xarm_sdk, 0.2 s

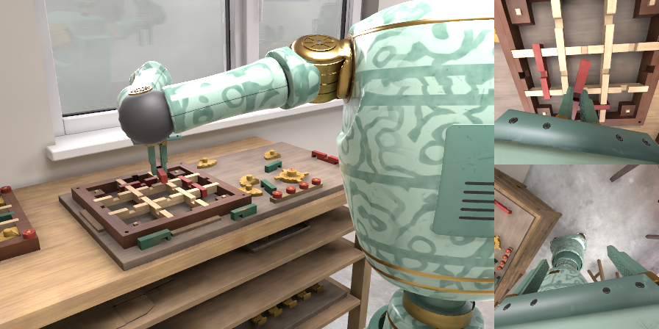R 346 -168 303, 0 -1 -100, 0 -100 1, 110. L 263 586 91, 1 -1 -100, -40 92 -1, 13. Base. Camera -698 349 438, 94 2 -33, 2 -100 -1
right.set_servo_cartesian([346.0, -167.9, 303.2, 179.5, 0.0, 0.0])
right.set_gripper_position(850)
left.set_servo_cartesian([262.9, 585.6, 91.0, -179.2, 0.2, -156.5])
left.set_gripper_position(102)
base.move(0.0, 0.0, 0.0)

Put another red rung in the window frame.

right.set_servo_cartesian([346.0, -167.9, 303.1, 179.5, 0.0, 0.0])
left.set_servo_cartesian([210.7, 624.5, 89.6, -179.9, -0.1, -147.2])
left.set_gripper_position(2)
